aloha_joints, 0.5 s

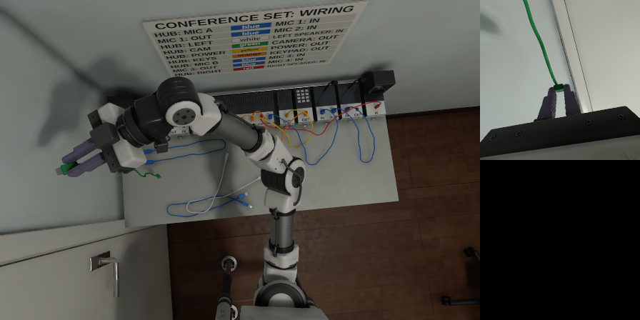R joints 3 110 -42 68 138 -74 158, 547 407 735, -48 85 -22, -88 -47 7, 16. Torso joints 671. Base. Camera 489 109 1319, 13 1 -99, 4 -100 0
[0.047, 1.926, -0.728, 1.186, 2.416, -1.285, 2.758, 0.14, 0.671, 0.000, 0.000, 0.000]

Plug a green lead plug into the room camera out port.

[-0.089, 1.973, -0.879, 1.032, 2.330, -1.553, 2.761, 0.00, 0.671, 0.000, 0.000, 0.000]
